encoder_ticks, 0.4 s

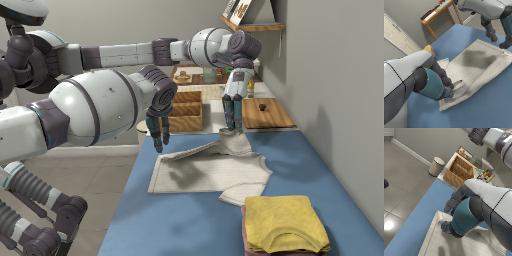R joints 125 51 -88 112 119 -60 -46, 628 -67 79, -3 9 -100, -16 98 9, 25, tips 21 36 153, 30 81 155, 6 81 154. L joints 125 29 -81 74 115 -72 -50, 847 17 115, -1 -2 -100, 3 100 -2, 0, tips 21 -48 155, 30 -65 156, 6 -62 155. Torso joints 278. Base. Camera 911 -921 479, -19 91 -37, 98 19 -5
3468,2634,1050,3324,3401,1367,1526,25,21,36,153,30,81,155,6,81,154,3468,2382,1124,2887,3361,1228,1476,0,21,-48,155,30,-65,156,6,-62,155,278,0,0,2048

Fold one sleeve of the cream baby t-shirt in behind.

3466,2634,1050,3324,3401,1367,1525,25,21,36,153,30,80,155,6,81,154,3442,2408,1146,2880,3376,1229,1440,0,22,-64,150,29,-54,152,6,-57,153,280,0,0,2048
